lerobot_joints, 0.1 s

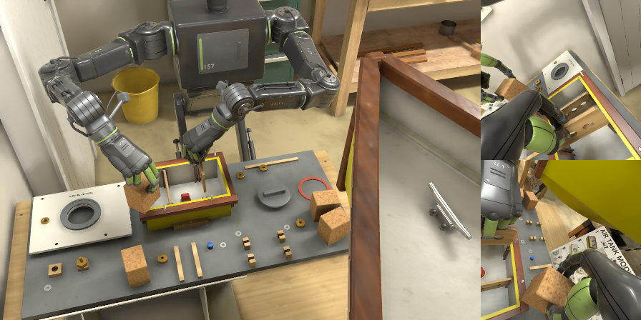R joints 96 58 -78 79 106 -73 -26, 554 -305 250, 0 0 -100, 67 74 0, 48, tips 15 15 124, 24 77 125, 6 77 126, -10 43 56, -22 42 50. L joints 84 5 -72 81 91 -70 -15, 444 -145 192, -2 -1 -100, -4 100 -1, 0, tips 15 -38 124, 24 -52 126, 6 -53 125, -10 -43 56, -22 -42 51. Torso joints 378. Base. Camera 1369 -256 1095, -69 17 -70, 23 97 1
{"right_j1.pos": 96.1, "right_j2.pos": 57.7, "right_j3.pos": -78.2, "right_j4.pos": 79.5, "right_j5.pos": 105.7, "right_j6.pos": -73.3, "right_j7.pos": -25.6, "right_grip.pos": 50, "right_thumb_x.pos": 14.7, "right_thumb_y.pos": 14.6, "right_thumb_z.pos": 124.4, "right_index_x.pos": 24.0, "right_index_y.pos": 77.3, "right_index_z.pos": 125.1, "right_middle_x.pos": 5.9, "right_middle_y.pos": 77.5, "right_middle_z.pos": 125.6, "right_ring_x.pos": -10.4, "right_ring_y.pos": 43.3, "right_ring_z.pos": 55.8, "right_little_x.pos": -22.1, "right_little_y.pos": 41.9, "right_little_z.pos": 50.4, "left_j1.pos": 83.8, "left_j2.pos": 5.3, "left_j3.pos": -71.9, "left_j4.pos": 81.0, "left_j5.pos": 90.9, "left_j6.pos": -69.7, "left_j7.pos": -14.6, "left_grip.pos": 0, "left_thumb_x.pos": 14.9, "left_thumb_y.pos": -38.2, "left_thumb_z.pos": 123.7, "left_index_x.pos": 24.3, "left_index_y.pos": -51.6, "left_index_z.pos": 125.9, "left_middle_x.pos": 5.9, "left_middle_y.pos": -52.8, "left_middle_z.pos": 124.6, "left_ring_x.pos": -10.5, "left_ring_y.pos": -42.8, "left_ring_z.pos": 56.1, "left_little_x.pos": -22.2, "left_little_y.pos": -41.6, "left_little_z.pos": 50.5, "t1.pos": 378.4, "forward.pos": 0.0, "left.pos": 0.0, "turn_left.pos": 0.0}

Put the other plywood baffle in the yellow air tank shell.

{"right_j1.pos": 96.1, "right_j2.pos": 57.7, "right_j3.pos": -78.2, "right_j4.pos": 79.5, "right_j5.pos": 105.7, "right_j6.pos": -73.4, "right_j7.pos": -25.6, "right_grip.pos": 35, "right_thumb_x.pos": 16.5, "right_thumb_y.pos": 34.8, "right_thumb_z.pos": 121.4, "right_index_x.pos": 23.4, "right_index_y.pos": 68.6, "right_index_z.pos": 124.5, "right_middle_x.pos": 5.5, "right_middle_y.pos": 68.3, "right_middle_z.pos": 123.4, "right_ring_x.pos": -10.7, "right_ring_y.pos": 42.7, "right_ring_z.pos": 55.6, "right_little_x.pos": -21.3, "right_little_y.pos": 41.1, "right_little_z.pos": 50.9, "left_j1.pos": 83.0, "left_j2.pos": 5.2, "left_j3.pos": -72.0, "left_j4.pos": 80.6, "left_j5.pos": 90.6, "left_j6.pos": -68.9, "left_j7.pos": -14.1, "left_grip.pos": 0, "left_thumb_x.pos": 22.9, "left_thumb_y.pos": -83.1, "left_thumb_z.pos": 93.7, "left_index_x.pos": 15.7, "left_index_y.pos": -24.6, "left_index_z.pos": 110.0, "left_middle_x.pos": 4.4, "left_middle_y.pos": -31.8, "left_middle_z.pos": 110.7, "left_ring_x.pos": -10.7, "left_ring_y.pos": -43.0, "left_ring_z.pos": 56.1, "left_little_x.pos": -21.9, "left_little_y.pos": -41.6, "left_little_z.pos": 50.4, "t1.pos": 378.4, "forward.pos": 0.0, "left.pos": 0.0, "turn_left.pos": 0.0}
